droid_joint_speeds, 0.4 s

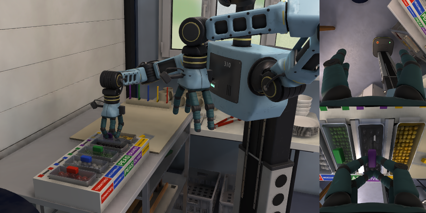R joints 56 48 -60 105 -110 96 -1, 471 -207 128, 3 3 -100, -65 -76 -4, 10, tips 18 -14 130, 19 12 131, -19 7 128, -19 -4 127. L joints -11 131 33 127 -48 79 -41, 347 221 338, 0 0 -100, 0 -100 0, 112, tips 19 66 131, 19 -66 131, -19 -66 131, -19 66 131. Torso joints 785. Base. Camera 703 899 619, -34 -88 -32, -93 36 1

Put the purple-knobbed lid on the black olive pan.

[0.01, -0.04, -0.03, -0.03, -0.02, 0.03, 0.01, 1.00, 0.000, -0.003, 0.000, 0.000, 0.005, 0.004, 0.000, 0.003, 0.003, 0.000, -0.005, 0.004, 0.00, 0.00, 0.00, 0.00, 0.00, 0.00, 0.00, 0.00, 0.000, 0.000, 0.000, 0.000, 0.000, 0.000, 0.000, 0.000, 0.000, 0.000, 0.000, 0.000, 0.000, 0.000, 0.000, 0.000]
